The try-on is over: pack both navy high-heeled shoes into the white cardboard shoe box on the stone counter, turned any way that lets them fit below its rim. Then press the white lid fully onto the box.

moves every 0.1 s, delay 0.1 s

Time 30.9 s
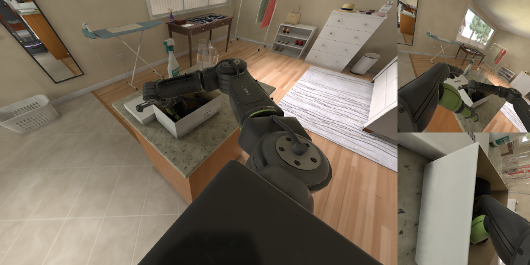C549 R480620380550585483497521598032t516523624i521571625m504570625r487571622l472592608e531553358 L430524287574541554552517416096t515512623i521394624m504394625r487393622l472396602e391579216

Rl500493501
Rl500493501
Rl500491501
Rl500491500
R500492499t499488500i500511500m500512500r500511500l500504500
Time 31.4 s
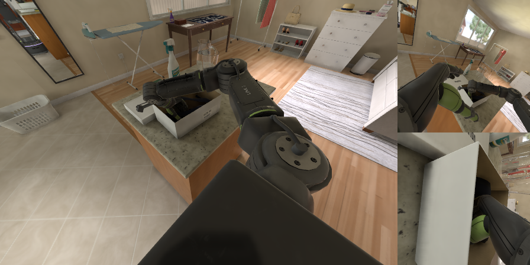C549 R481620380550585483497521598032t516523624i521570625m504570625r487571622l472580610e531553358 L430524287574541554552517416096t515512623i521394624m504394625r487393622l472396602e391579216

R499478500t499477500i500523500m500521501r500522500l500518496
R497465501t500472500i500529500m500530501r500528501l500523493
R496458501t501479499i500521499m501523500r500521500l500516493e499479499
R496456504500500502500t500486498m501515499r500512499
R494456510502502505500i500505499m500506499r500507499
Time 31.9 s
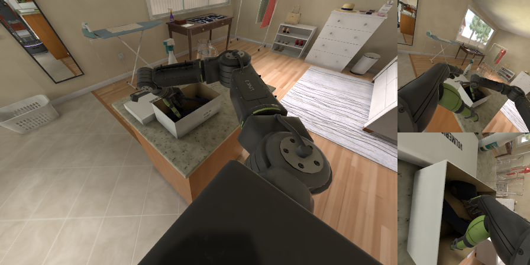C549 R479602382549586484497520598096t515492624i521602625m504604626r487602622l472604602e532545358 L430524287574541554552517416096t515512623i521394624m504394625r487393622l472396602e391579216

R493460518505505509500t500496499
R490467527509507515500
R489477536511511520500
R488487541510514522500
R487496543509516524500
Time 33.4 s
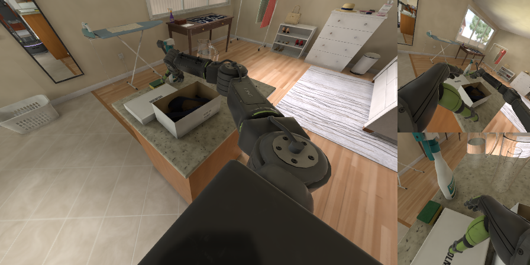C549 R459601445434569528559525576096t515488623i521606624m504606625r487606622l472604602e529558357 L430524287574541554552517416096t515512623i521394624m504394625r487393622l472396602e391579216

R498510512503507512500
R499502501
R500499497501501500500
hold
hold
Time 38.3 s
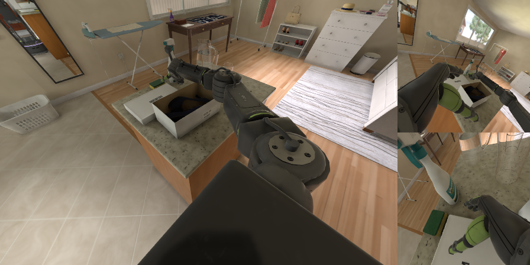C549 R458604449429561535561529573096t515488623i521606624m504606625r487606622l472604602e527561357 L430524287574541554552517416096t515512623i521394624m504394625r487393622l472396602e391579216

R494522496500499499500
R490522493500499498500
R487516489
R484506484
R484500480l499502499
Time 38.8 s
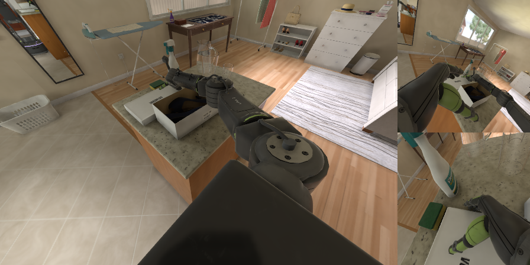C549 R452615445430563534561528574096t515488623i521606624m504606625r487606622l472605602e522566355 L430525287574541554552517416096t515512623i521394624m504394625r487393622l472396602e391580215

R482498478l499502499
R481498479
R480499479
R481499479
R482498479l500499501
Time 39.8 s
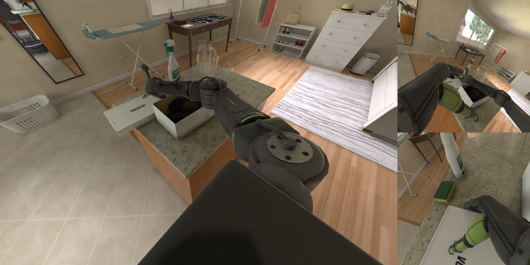C549 R433615425430563534562528574096t515488623i521606624m504606625r487606622l472603603e517566354 L430525287574541554552517416096t515512623i521394624m504394625r487393622l472396602e391580215

Rl500501499
Rl500502499
hold
R501499499
hold
R501500499
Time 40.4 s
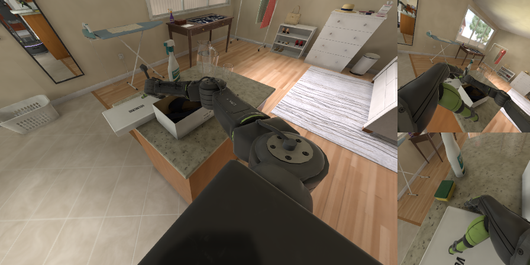C549 R433615425430563534561528574096t515488623i521606624m504606625r487606622l472604602e517566354 L430525287574541554552517416096t515512623i521394624m504394625r487393622l472396602e391580215

hold
hold
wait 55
R505480501501498499500t500510502i500491501m500495500r500495500l500497502 L495519514488499493500t500496501i500505501m500505500r500505500l500503502
R512463504503495498500 L489539529476497487500
R523460507506490495500t500509501i500493500m500495500r500496500l500497502 L488547534471496484500t500496501i500507501m500505500r500505500l500503502
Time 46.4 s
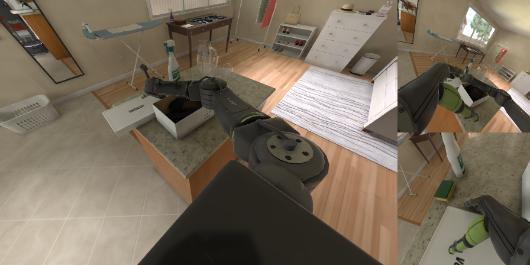C549 R434610426430563534560526575093t515493624i521599625m504603625r487603622l472602603e521563355 L429531291576542549553502415096t515510624i521398625m504397625r488396622l472397603e392580217

R534466509508486493500t500505500i500495500m500495500r500496500l500497502 L489547535471495483500t500494500i500505500m500505500r500505500l500504502
R546471510510485491500t500504500i500494500m500495500r500496500l500496502e551484506 L489548535473493483500t500497500i500501500m500501500r500505500l500504502e507504518
R555476509511485490500t500504500i500494500m500495500r500496500l500496502e556485502 L488548535475491483500t500490501i500503500m500502500e509506519
R559479508511489490500t500505500i500495500m500495500r500496500e555488497 L487548534476488482500t500499500i500501500e510507518
R560481507509493490500i500494500m500495500r500496500l500497501 L486546532478484482500t500491501i500505501m500503500
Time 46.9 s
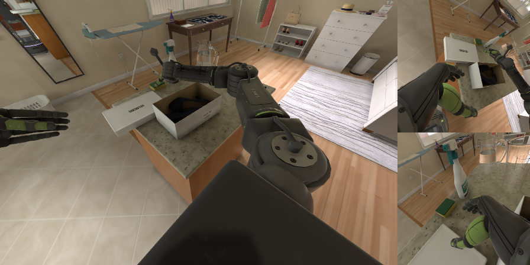C549 R457595431433569529542503591076t515502625i521590625m504596625r487597622l472597606e549555357 L421557310585536538553444436083t515501625i521404626m504401625r488403622l472402606e395583225

R560484505507496489500t500504500i500494500m500495500r500496500l500496502 L484546530480481483500t500503500i500499500m500502500
R560484503507498488500t500504500i500494500m500495500r500496500 L482545529482478484500
R560485502508498487500t500504500i500494500m500495500r500496500l500491502 L480545527485476487500
R560486500509497486500t500504500i500495500m500495500r500496500 L479546524487474491500t500501499
R560487496510495484500t500504500i500495500m500495500r500496500l500493501 L478547521489474496500e511513507
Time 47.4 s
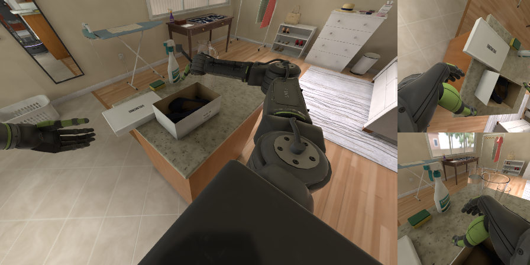C549 R494587434449578537533477592059t515509625i521580625m504587625r488590622l472586609e574552349 L410586329573528562546413485084t515503625i521404626m504404625r488403622l472403606e400588230

R560488491512493483500t500504500i500495500m500495500r500495500l500495500 L478548519493474499500e513516506
R560491484513490483500t500504500i500495500m500495500r500495500l500496500 L480550518498474502500e515521501
R558493477513488483500t500504500i500495500m500495500r500495500l500496500 L482550518503475503500
R555496470512486484500t500504500i500495500m500495500r500495500l500496500 L486548519511476501500e518527493
R552497465512484485500t500504500i500495500m500495500r500495500l500496500e542499447 L490544519517478497500e518527490
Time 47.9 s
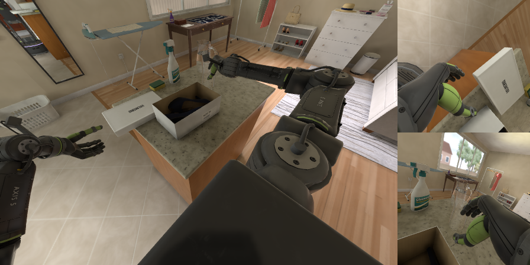C549 R524583426465581548508451587047t515514625i521573625m504580625r488583622l473580609e599551329 L398611340541530586547412508084t515502624i521404626m504404625r488403622l472403606e408599230

R550500461513483487500t500504500i500495500m500495500r500495500l500496500 L496536519522482492500e517523490
R548502458512483488500t500504500i500495500m500495500r500495500l500496500 L500529520526486488500e515518494
R544503456511483489500t500504500i500495500m500495500r500495500l500496500 L504521519526491485500e517515500
R539504457510483491500t500505500i500495500m500495500r500495500l500496500 L506516517525494483500e517511506
R526503471507489495500t500505500i500495500m500495500r500495500l500496500 L503508510517496488500
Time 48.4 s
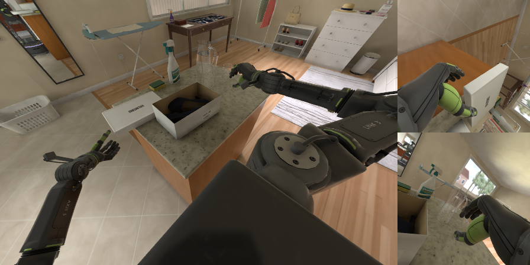C549 R549584405468576557469435569033t515520625i521565625m504572625r488575622l473573609e614551297 L397627352518486597528406481084t515502624i521404626m504404625r488403622l472403606e416608229

R510501488502495498500t499505500i500495500m500495500r500494500l500496500 L499502503
Rt499505500i500495500m500495500r500494500l500495500 L498498500502499499500
Rt500505500i500495500m500495500r500494500l500495500
Rt500505500i500495500m500495500r500494500l500495500
Rt500505500i500495500m500495500r500494500l500494500
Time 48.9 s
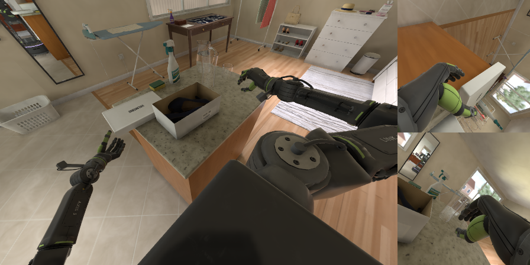C549 R554585400466575557462433564016t515528625i521556626m504563626r488565622l473565609e615550293 L397629353512474596522407472084t515502624i521404626m504404625r488403622l472403606e417609229

Rt500505500i500495500m500495500r500494500l500494500
R500497499t500505500i500496500m500495500r500494500l500494500 L501497498
Rt500506500m500494500r500494500l500494500
Rt500506500m500494500r500494500l500494500
Rt500506500m500494500r500494500
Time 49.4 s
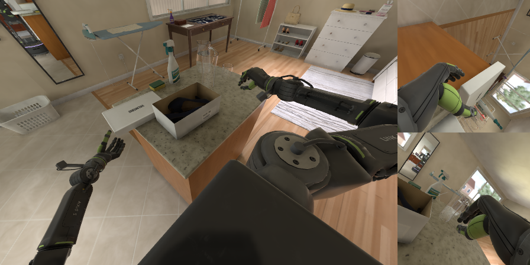C549 R554584401466575557462434564002t515536625i521551626m504555626r488556622l473557610e615550293 L397628353513474596522407472084t515502624i521404626m504404625r488403622l472403606e417609229

Rt500506500
Rt500504499i500498499m500498499 L499499503t500494500i500504500m500505500r500505500l501502501
Rt501512495i499493497m500497498l500499500 L499499513500498501500
Rt502517493i499490496m500496498 L500498522500497501500t500494500i500504500m500505500r500505500l500503501
Rt501509497i499494498m500498499 L501498523500497500500t500494500i500504500m500505500r500505500l500504502
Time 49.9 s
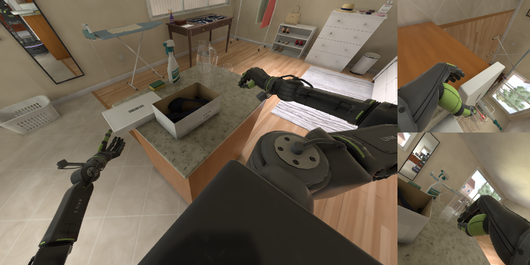C549 R554584401466575557462433564000t515542624i521551625m504550625r488551622l473553610e615550294 L397628357511474596523407472075t515497624i521407626m504408625r488408622l473404607e419607235

Rt501502499i500497499m500499500 L501499520500498500500t500494500i500504500m500505500r500505500l500502501
Ri500497499 L500499517t500495500i500504500m500505500r500505500l500510502
L500497513500499500500t500495500i500504500m500505500r500505500l500508501
Ri500498499 L500497506t500495500i500504500m500505500r500505500l500506500
Lt500496500i500504500m500505500r500505500l500504500
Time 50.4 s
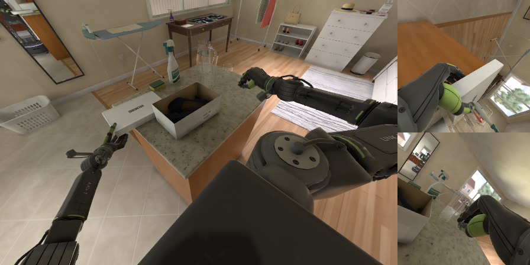C549 R553584400466575557462433564000t515541624i522551626m504549625r488551622l473553610e615550293 L397628367508474596524407473058t515488624i521414626m504417625r488416622l472416609e422602244

L500497499t500496500i500504500m500505500r500505500l500506500
L500496499t500496500i500504500m500505500r500505500l500506500
L500496499t500496500i500505500m500505500r500505500l500505500
L500496499t500497500i500505500m500505500r500505500l500505500
L500496499t500496500i500505500m500505500r500505500l500505500
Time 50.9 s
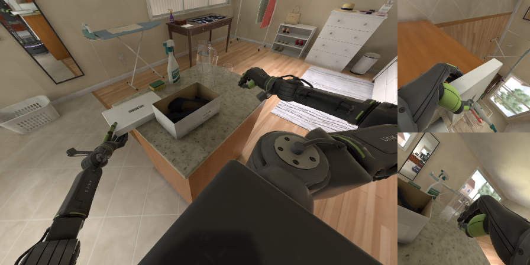C549 R554584400466575557462433564000t515541624i522551625m504549625r488551622l473553610e615550293 L397627367508474596524407473045t515483624i521421626m504424625r488424622l472424609e422602244

L500497498i500505500m500505500r500505500l500505500
L500497498t500496500i500505500m500505500r500505500l500505500
Ri499497499 L499497498t500496500i500506500m500505500r500505500l500505500
L499496499t500496500i500506500m500505500r500505500l500505500
L500495499t500496500i500506500m500505500r500505500l500505500
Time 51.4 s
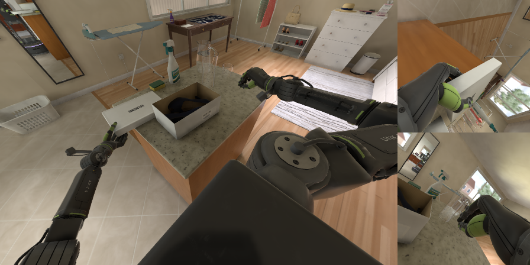C549 R554584401466575557462433564000t515541624i521551625m504549625r488551622l473553610e615550293 L396626367508474596524407473032t515478624i521429626m504432625r488431622l472431609e421602244

Lt500496500i500506500m500505500r500505500l500505500
Rt501504499 L500497498t500496500i500506500m500505500r500505500l500505500
L500496498t500496500i500506500m500505500r500505500l500505500
Lt499496500i500506500m500505500r500505500l500505500
L500498499t499500500i500501500m500505500r500505500l500505500
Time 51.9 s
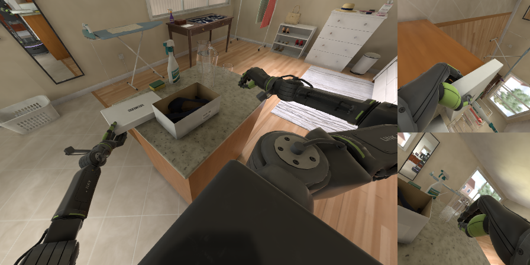C549 R554584400466575557462433564000t515541624i521551626m504549625r488551622l473553610e615550293 L397624367508474596524407473019t516472624i521437626m504440625r488439622l472440609e421602243

Ri500497499 Lm500505500r500505500l500505500
Lm500505500r500505500l501505500
Rt500503499 Lm500505500r500505500l501500500
Lt500494499i500504499m500501499r500503500l501501500
Lt501483496i500510497m500502498
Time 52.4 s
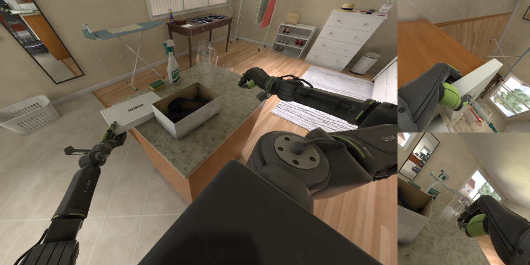C549 R554584400466575557462433564000t515541624i521551626m504549625r488551622l473553610e615550293 L397624367508474596524407473015t515473624i521438626m504448625r488448622l473444610e421602244

Lt503474492i500514495m500504497l500502499
Lt503473490i500515495l500503499
Rt501504499 L500493499500500499500t502474490m500504498r500501500
L502479499499500498500l498503499
L506466500498500495500t500476491i499512496l498504499
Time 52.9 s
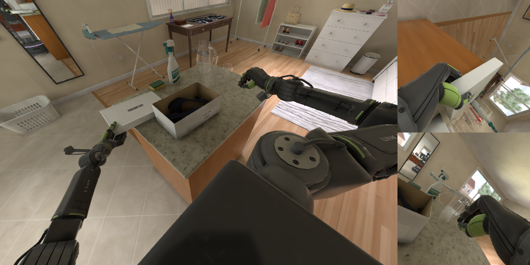C549 R554584400466575557462433564000t515541624i521551626m504549625r488551622l473553610e615550293 L397622367508474596523407473004t518467623i521443624m504452622r488448622l474443609e421602243

L513461501497501490500
L523459503497502485500t498485495i500506498m500500501l497505499
L532458505496502480500t497486496e494486509
L538457506496501479500t498483494i500507498m500501500l497505499e490480511
L542456506496499483500t498480492i500508497m500502498e490476513
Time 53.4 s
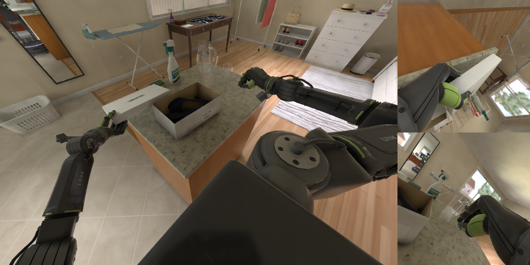C549 R554584401466575557462433564000t515541624i521551626m504549625r488551622l473553610e615550293 L409601370505478598497402479002t518465623i521444624m504452623r488449622l474443609e418597246

Rt501503499 L543459504496497490500t498479492i500509497l497505499e490473515
L540464502496493499500m500503498l497506499e492471516
L535471500498491506500i500508498e497473517
L534477498501490508500e502478515
L536482495503492505500e504481514
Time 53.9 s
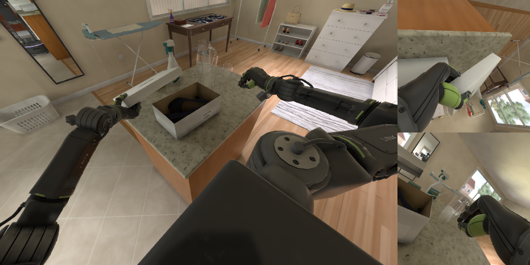C549 R553584400466575557462433564000t515541624i521551626m504549625r488551622l473553610e615550293 L430583372493485599493402484001t518465623i521444624m504453622r488449622l473444610e415583254

L543483492504496501500e504481513
Rt501504499 L551485490504500501500t496480493l496504499e504475515
L557489489503504505500e505465518
L560492488502506511500e510457521
L559495487502506516500e518460522
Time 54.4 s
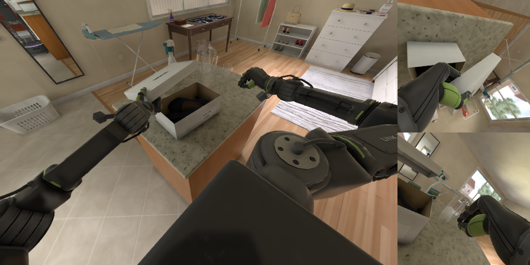C549 R553584400466575557462433564000t515541624i521551626m504549625r488551622l473553610e615550293 L456576368492479597502402479002t517465623i521444624m504453622r488449622l473444610e418567262

L550497489502505516500e523477519
Rt500503499 L527498493501503509500e516492511
L507498497500501503500
hold
L498499499t495480492i500508497m501503498l496505499
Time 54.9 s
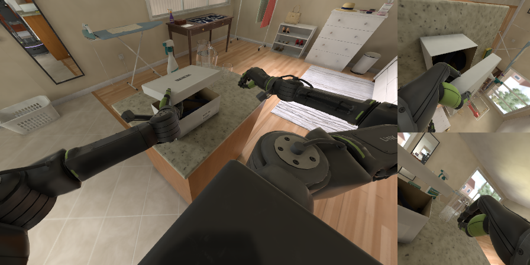C549 R553584400466575557462433564000t514541624i521551626m504549625r488551622l473553610e614550293 L474575365502477597518404477002t517465623i521444624m504453622r488449622l473444610e423561267

R500499499t501503499
hold
L500499499i500506499
Rt501504499 L499500499
hold
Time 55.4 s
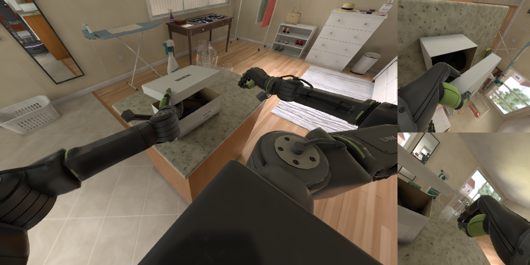C549 R553584400466575557462433564000t515541624i521551626m504549625r488551622l473553610e615550293 L474575365502477597518404477002t517465623i520444624m505453622r488449622l473444610e423561267

Lt495480493i500509497l496504499
hold
L500499499
L500506501499503502500
L501515504498507504500
Rt501503499 L500519505498507504500
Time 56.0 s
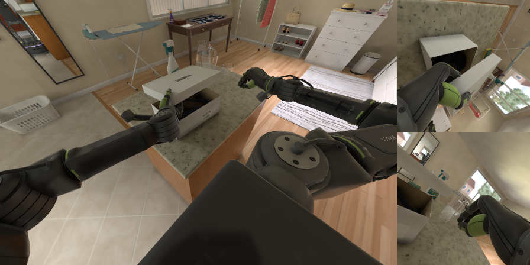C549 R553584400466575557462433564000t515542624i521551626m504549625r488551622l473553610e615550293 L474577366506478597519404478002t516466623i520444624m505453621r488449622l473444610e422562267

L500518503498505503500
L501515501498503502500
L501512498t494480493i501507498e503509500
L502507496500500501500e503512499
L503503495e503511499
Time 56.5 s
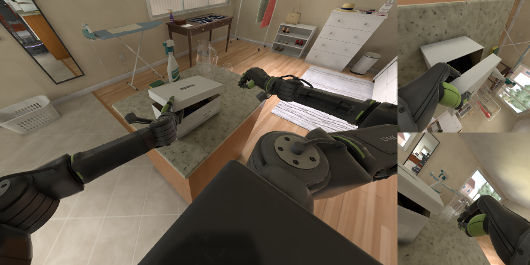C549 R553584400466575557462433564000t515541624i521551626m504549625r488551622l473553610e615550293 L474587367513482597522405479003t515466623i521444624m505453621r488449622l473444610e423566266

L503500494500500502500e503506500
L503499495500501503500e502500501
L502498497501501504500e503496503
L502498497501500505500m500503498l495505498
L502498497500500505500
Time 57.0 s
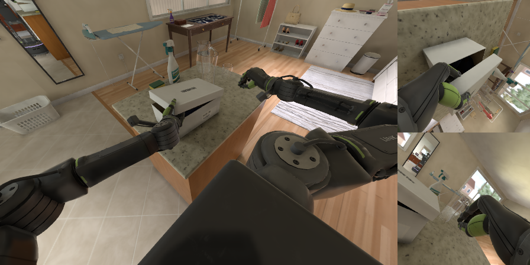C549 R553584400466575557462433564000t515541624i521551626m504549625r488551622l473553610e615550293 L476587366515483597528406479003t515466623i521444624m505453621r488449622l472444610e423566266

L501498498500501505500
L499499497500501505500e501491502
L497500495501501504500
hold
L498499497
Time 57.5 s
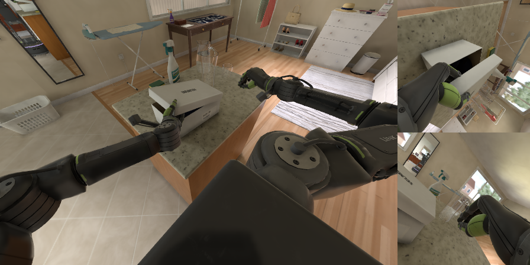C549 R553585400466575557462433564000t515541624i521551626m504549625r488551622l473553610e615550293 L476587365517483597535409478003t514466623i521444624m504453621r488449622l472444609e423563267

hold
hold
L501499497496500498500t497482494i500505498l497504499e502501501
L501499496492499497500t499493498i500502499m500501499l499502500e503505501
L501499495490499496500t500501500i500499500m500499500r500499500l500499500e504503502
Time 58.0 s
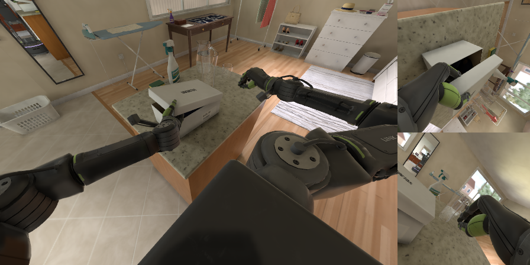C549 R553584400466575557462433564000t515541624i521551626m504549625r488551622l473553610e615550293 L476587365516488598533407483003t515467623i521443624m504454620r488449622l473443610e423563267

L500499495489499496500t500503500i500497500m500496501r500497500l499498500e504496503
L499499496490499496500t499504500i500496500m500494501r500495500l499496499e503492503
L499499497490500496500t500513500i500485501m499478503r500483500l496479499e504490504
L499499498490500496500t500526500i500477501m499474504r500470500l497474499e505486505
L499499498490499496500t501518500i500479500m500479503l500475498
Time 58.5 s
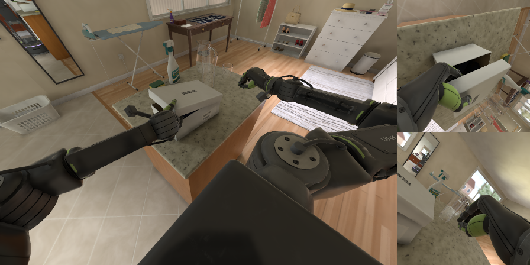C549 R553584400466575557462433564000t515541624i521551626m504549625r488551622l473553610e615550293 L476588364515505599526403501037t515483624i521427625m504434624r488430622l471422610e424559268

L499501499490499496500t500508500m500484501l502490499
L499500499490499495500t500499500i500496500l501499500
L499500499490499495500i500500501m500494500l500503501
L498500499490499496500
L498500500491499496500i500501500
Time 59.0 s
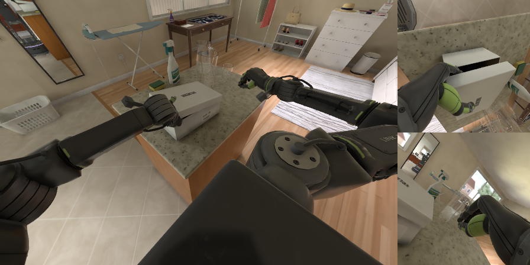C549 R553585400466575557462433564000t515541624i521551626m504549625r488551622l473553610e615550293 L475590364514524596516404522058t515490624i521416626m504417625r488416622l472413609e426557269

L498499500491499496500e508489505
L498499500490499496500
R498499500 L498499500490499496500e509487505
R491502509499502499500t500503499 L498499500490499496500e510487505
R484504520497504498500 L498497500491499496500
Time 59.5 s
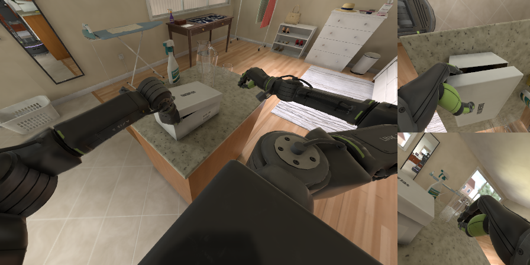C549 R552585402467575557463434565000t515541624i521551626m504549625r488551622l473553610e614550296 L475590364515539591509408538058t515490624i521416625m504417625r488416622l472413609e429551271

R480506525496504497500 L497498495
R480507525495505497500 L496500489498500499500
R480505524496506498500 L495499484l501501500
R480505523497506498500 L496498482
R481504523497506499500 L497502480
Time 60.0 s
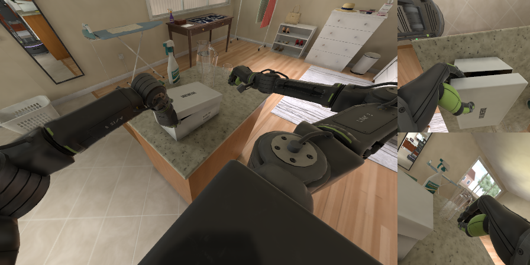C549 R542590416476581553466442574000t514541624i521551626m504549625r488551622l473553610e607548314 L473591359516543589507410542058t515490624i521416625m504417625r488416622l473414609e425551268

R482505524497507500500 L497505478
R482505524497508502500 L495504475
R482504524497509504500 L493500472
R482503524498510505500 L487497467
R483502523497510506500t501504499 L480494462e471493477
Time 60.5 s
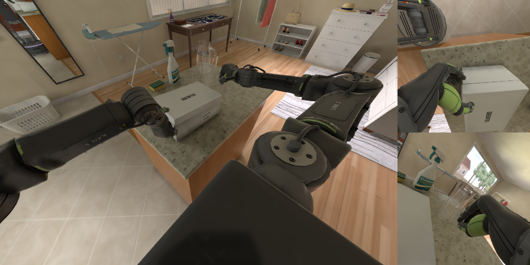C549 R532594430480584551481446582000t514541624i521551626m504549625r488551622l473553610e597551330 L470592344516543589507410542058t515490624i521416625m504417625r488416622l473414609e414551261

R484500520496510507500 L473490460
R487499516495511507500 L467486460
R491499510493512506500 L465482463
R494499504492512505500 L467482468
R497498500495507503500 L480488481
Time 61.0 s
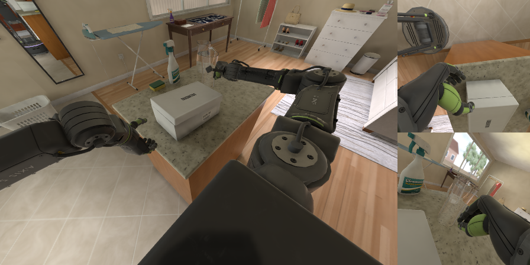C549 R526594438480587545505455589000t515542624i521551626m504549625r488551622l473553610e587552340 L453585325516542589507409542058t515490624i521416625m504417625r488416622l473414609e397547243

L494495493
Rt501503499
L501499500
R500499499
hold
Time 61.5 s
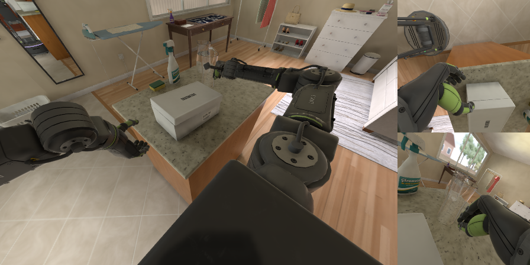C549 R526595439480588544507457590000t515541624i521551626m504549625r488551622l473553610e586552340 L452584323516543589507410542058t515490624i521416625m504417625r488416622l473414609e396546241

L498499497
hold
L500499497
L500499498
hold
